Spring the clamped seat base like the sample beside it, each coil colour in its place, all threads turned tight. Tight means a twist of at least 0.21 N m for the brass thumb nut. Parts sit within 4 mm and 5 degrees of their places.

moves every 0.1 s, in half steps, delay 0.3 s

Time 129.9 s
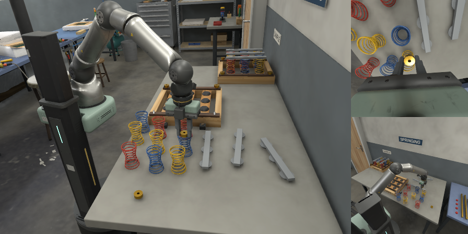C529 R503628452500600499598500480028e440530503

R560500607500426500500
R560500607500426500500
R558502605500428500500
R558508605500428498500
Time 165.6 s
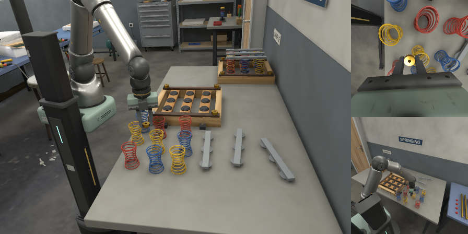C529 R463630477500600499597500525029e413508517

R504502618502428500500
R504508614502432500500
R504522598500442500500
R503534579500452500500
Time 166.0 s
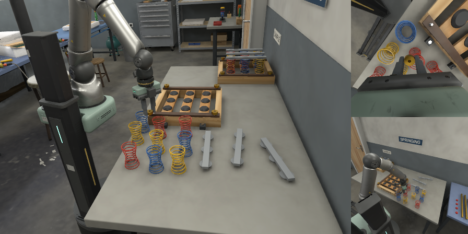C529 R464631503500600499569501572029e409504527

R502532555502466500500
R501522533502480500500
R502510514
R501502504500498500500
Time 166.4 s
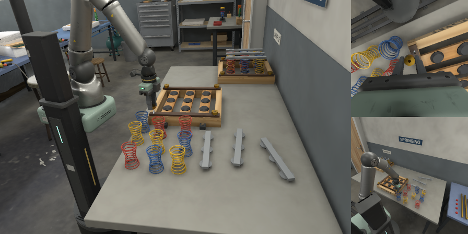C529 R465637521500600499538501593029e412505529

hold
hold
hold
R500502500500498500500
R500506500500496500500
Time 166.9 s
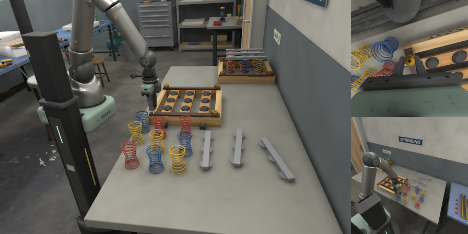C529 R465638522500600499534501594029e414505529

R500508498500494500500
R500510498500494498500e504504486
R500510500e502504484
R500508500e504504486
R500508500
